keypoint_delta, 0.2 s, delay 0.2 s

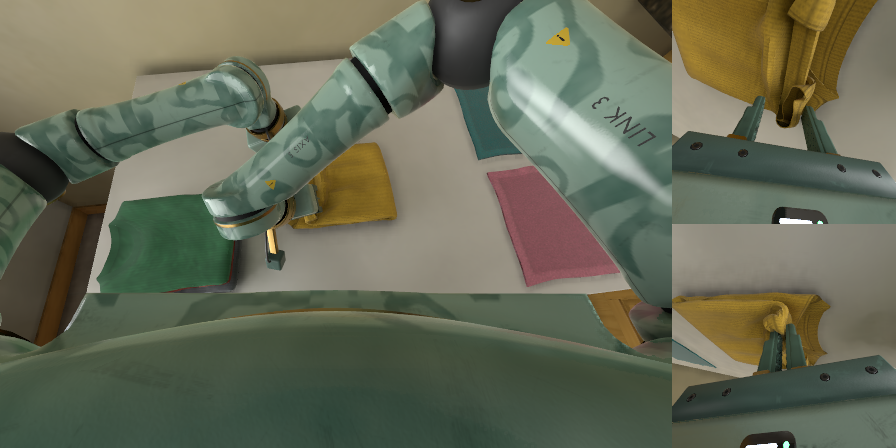R -60 463 216, 26 88 39, -94 33 -12, 7. L -76 461 344, 31 93 19, -93 33 -13, 49. Base. Head 0 69. Camera 1289, 0 93 36, 100 0 0

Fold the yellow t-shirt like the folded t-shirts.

R534498504488516500396508488 L536498504432496493449530495 B500500500
